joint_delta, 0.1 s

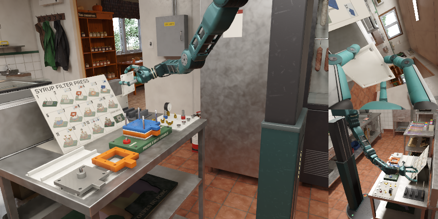R joints 31 40 45 69 -70 -26, 738 -182 245, 100 9 2, 7 -81 58, 90, tips 0 -68 151, 9 5 150, -71 41 151. Torso joints 830. Base. Camera -231 902 435, 53 -80 -27, -84 -54 -4

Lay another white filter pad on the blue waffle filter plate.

R514465592405414423485t499524500i490503497m526481504
